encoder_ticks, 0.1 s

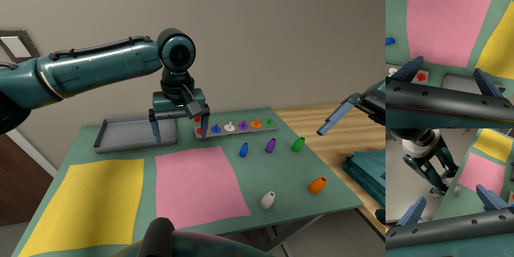R joints 69 103 -57 114 -34 101 -108, 246 -348 224, -24 67 -70, 80 54 25, 110. L joints 97 8 -83 90 97 -98 83, 415 -38 160, 0 0 -100, 0 100 0, 110. Torso joints 331. Base. Head -10 41. Camera 112 -15 447, 74 -13 -66, -18 -98 0
2838,3221,1401,3345,1657,3203,821,110,3152,2143,1098,3073,3152,939,2988,110,331,0,0,2048,1932,2518

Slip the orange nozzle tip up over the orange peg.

2851,3223,1367,3404,1487,3168,780,110,3151,2143,1098,3073,3152,939,2988,110,332,0,0,2048,1932,2518
